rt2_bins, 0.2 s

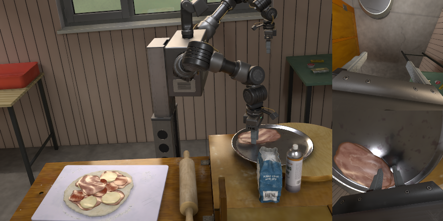R 398 -529 161, 1 2 -100, -25 -97 -2, 27. L 478 297 308, 0 0 -100, 0 100 0, 110. Base. Camera 378 -1933 978, -22 88 -43, 98 20 -9

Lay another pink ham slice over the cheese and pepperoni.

0 128 128 124 128 128 128 193 128 128 128 128 128 128 0 128 128 128
